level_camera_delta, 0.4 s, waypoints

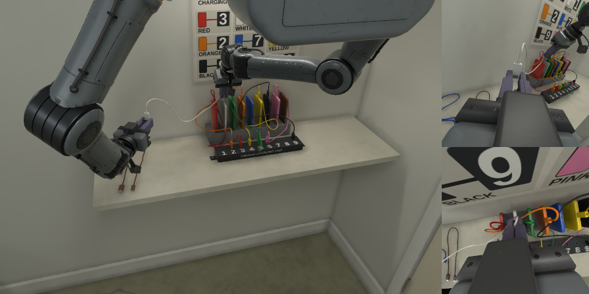R 17 536 1160, -14 86 49, 96 0 26, 6. L -230 533 927, 25 0 97, 97 0 -25, 15. Base. Camera 1514, 1 56 83, 100 -1 0

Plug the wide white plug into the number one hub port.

R501507500500500500494 L500500500500500500485 B500500500
